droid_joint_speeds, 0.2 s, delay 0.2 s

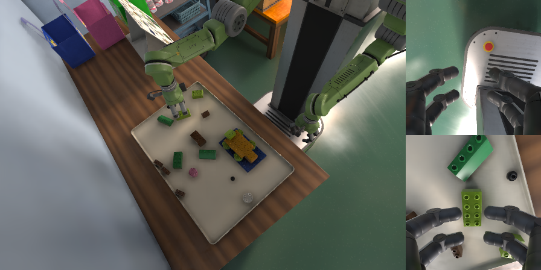R joints -4 -13 73 43 133 130 -109, 510 -166 815, 0 0 -100, -40 -92 0, 26, tips 18 -21 131, 18 21 131, -18 20 130, -18 -20 130. L joints -7 -45 2 106 160 74 -98, 125 192 559, 0 0 -100, 11 -99 0, 40, tips 18 28 146, 18 -28 146, -18 -28 146, -18 28 146. Torso joints 662. Base. Camera 640 332 1516, -15 -43 -89, -77 62 -17

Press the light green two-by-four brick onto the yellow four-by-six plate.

[0.00, 0.04, -0.16, 0.03, 0.09, -0.14, 0.09, 0.80, 0.000, 0.000, 0.000, 0.000, 0.000, 0.000, 0.000, 0.000, 0.000, 0.000, 0.000, 0.000, 0.01, 0.00, 0.00, 0.00, 0.00, 0.00, -0.01, 0.68, 0.000, 0.000, 0.000, 0.000, 0.000, 0.000, 0.000, 0.000, 0.000, 0.000, 0.000, 0.000, 0.000, 0.000, 0.000, 0.00]
